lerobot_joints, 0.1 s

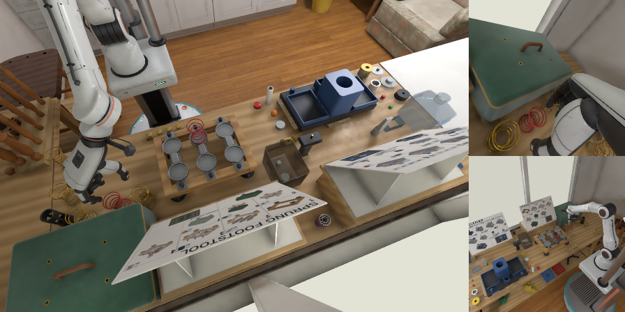R joints 2 22 104 -62 54 78, 660 -133 148, -2 -1 -100, 45 -89 0, 51, tips 22 17 177, 21 116 178, 9 62 105, -14 57 94, -31 55 85. Torso joints 515. Base. Camera 1019 174 798, -44 14 -89, 35 93 -2
{"j1.pos": 2.3, "j2.pos": 22.1, "j3.pos": 103.8, "j4.pos": -62.3, "j5.pos": 53.6, "j6.pos": 78.4, "grip.pos": 37, "thumb_x.pos": 21.5, "thumb_y.pos": 16.6, "thumb_z.pos": 176.5, "index_x.pos": 21.4, "index_y.pos": 115.9, "index_z.pos": 178.3, "middle_x.pos": 8.8, "middle_y.pos": 61.7, "middle_z.pos": 105.1, "ring_x.pos": -13.8, "ring_y.pos": 57.5, "ring_z.pos": 93.8, "little_x.pos": -30.6, "little_y.pos": 55.1, "little_z.pos": 84.8, "t1.pos": 515.2, "forward.pos": 0.0, "left.pos": 0.0, "turn_left.pos": 0.0}

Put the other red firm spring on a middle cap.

{"j1.pos": 5.5, "j2.pos": 24.5, "j3.pos": 103.5, "j4.pos": -63.4, "j5.pos": 47.9, "j6.pos": 79.9, "grip.pos": 37, "thumb_x.pos": 21.6, "thumb_y.pos": 16.0, "thumb_z.pos": 176.6, "index_x.pos": 21.5, "index_y.pos": 116.1, "index_z.pos": 178.3, "middle_x.pos": 8.8, "middle_y.pos": 61.7, "middle_z.pos": 105.2, "ring_x.pos": -13.8, "ring_y.pos": 57.5, "ring_z.pos": 94.0, "little_x.pos": -30.3, "little_y.pos": 55.1, "little_z.pos": 84.8, "t1.pos": 515.2, "forward.pos": 0.0, "left.pos": -0.2, "turn_left.pos": 0.0}
